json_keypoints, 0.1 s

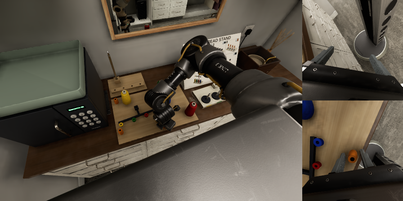R 343 -201 927, 8 -15 -98, -88 -48 0, 44. L 123 202 909, -9 -66 -75, -57 65 -51, 110. Base. Head -22 57. Camera 115 -26 1620, 50 -20 -84, -37 -93 0
{"right": {"points": [332.8, -182.5, 1045.4, 371.1, -185.2, 927.2, 314.6, -216.1, 927.2]}, "left": {"points": [133.3, 281.1, 998.8, 85.9, 243.8, 876.4, 160.0, 159.8, 942.3]}, "base": [0.0, 0.0, 0.000], "head": [-0.383, 0.997]}

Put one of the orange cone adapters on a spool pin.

{"right": {"points": [333.0, -182.7, 1045.2, 353.8, -194.9, 927.1, 332.4, -206.7, 927.0]}, "left": {"points": [133.2, 281.0, 999.0, 85.7, 243.6, 876.7, 159.9, 159.7, 942.6]}, "head": [-0.381, 0.997]}
